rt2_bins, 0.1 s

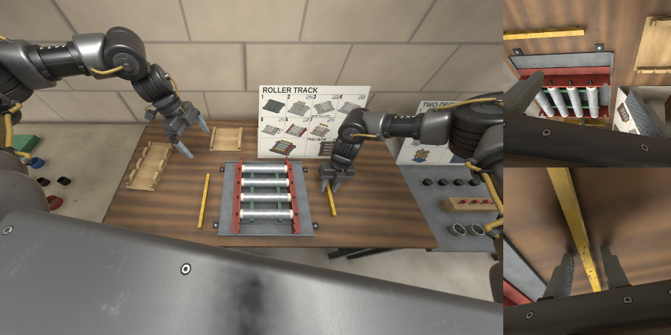R 483 -232 22, -25 -4 -97, 15 -99 0, 36. L 480 265 202, -5 -34 -94, 99 -14 0, 110. Base. Head 10 57. Camera 119 13 663, 53 10 -84, 18 -98 0

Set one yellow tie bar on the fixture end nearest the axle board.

0 128 128 128 128 128 128 255 128 128 128 128 128 128 0 128 128 128 128 128
